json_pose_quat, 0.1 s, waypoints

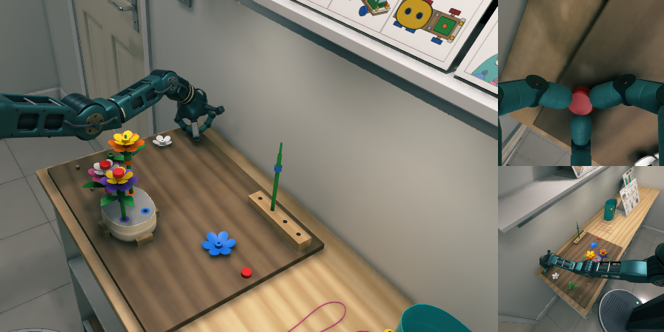R 732 197 826, 19 6 -98, -98 -3 -19, 18, tips 0 -17 136, 15 9 136, -15 9 136. Base. Camera 119 -850 1634, 49 62 -61, 82 -58 7
{"arm": {"position": [0.732, 0.197, 0.826], "rotation": [0.087, -0.716, 0.691, -0.049], "gripper": 0.018, "thumb": [0.000, -0.017, 0.136], "index": [0.015, 0.009, 0.136], "middle": [-0.015, 0.009, 0.136]}, "base": [0.000, 0.000, 0.000]}

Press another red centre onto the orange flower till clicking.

{"arm": {"position": [0.729, 0.196, 0.844], "rotation": [0.086, -0.711, 0.696, -0.048], "gripper": 0.003, "thumb": [0.000, -0.004, 0.125], "index": [-0.005, -0.002, 0.119], "middle": [0.004, -0.002, 0.119]}}
